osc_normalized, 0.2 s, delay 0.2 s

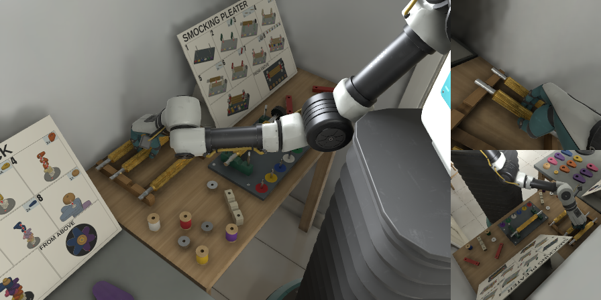R 573 -326 28, 8 -6 -100, 78 -61 10, 17, tips 15 31 124, 23 63 125, 7 63 125, -10 40 61, -21 40 55. Base. Camera 412 418 789, -4 -70 -71, -100 3 3

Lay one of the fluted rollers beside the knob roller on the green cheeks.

[0.005, 0.002, 0.002, 0.000, 0.000, 0.000, 0.95, 0.000, 0.000, 0.000, 0.000, 0.000, 0.000, 0.000, 0.000, 0.000, -0.005, 0.010, -0.014, -0.002, 0.006, -0.012, 0.000, 0.000, 0.000]
